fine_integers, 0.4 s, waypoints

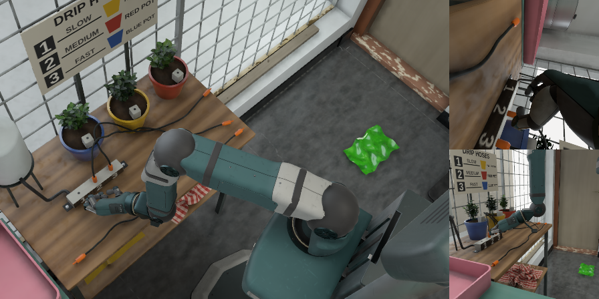R 618 124 69, 74 -36 -56, 49 87 9, 19, tips 16 23 106, 17 71 107, 6 43 74. Camera 143 500 1487, 16 -45 -88, -84 -54 12
61842,12391,6857,5981,20907,-1975,1871,1643,2320,10640,1693,7076,10749,605,4305,7374

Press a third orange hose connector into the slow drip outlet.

58579,16649,7138,9849,22625,1072,1897,1641,2335,10638,1701,7056,10742,567,4272,7360
